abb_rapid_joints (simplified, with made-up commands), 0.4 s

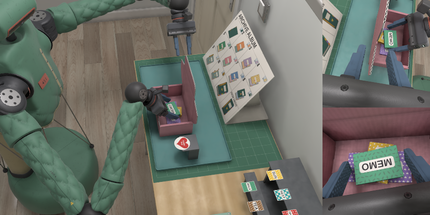R joints 54 40 -41 130 -132 93 41, 716 -119 50, 65 28 -71, 40 -92 0, 89. L joints 91 41 -65 106 -75 69 -10, 753 25 235, 16 -69 -70, -97 -22 -1, 36. Torso joints 445. Base. Camera 742 -1093 1217, -5 64 -77, 100 7 0
T_ROB_R: MoveAbsJ [54.1,39.8,-41.2,130.0,-132.4,92.6,40.7], v10, fine, tool0;
T_ROB_R: g_MoveTo 89.1;
T_ROB_L: MoveAbsJ [91.0,41.1,-65.0,106.5,-74.8,69.4,-10.0], v10, fine, tool0;
T_ROB_L: g_MoveTo 35.7;
Set_torso [444.9];
Set_base [0.0,0.0,0.0];

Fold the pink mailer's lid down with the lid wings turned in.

T_ROB_R: MoveAbsJ [54.8,40.0,-40.6,130.4,-131.1,93.2,40.6], v20, fine, tool0;
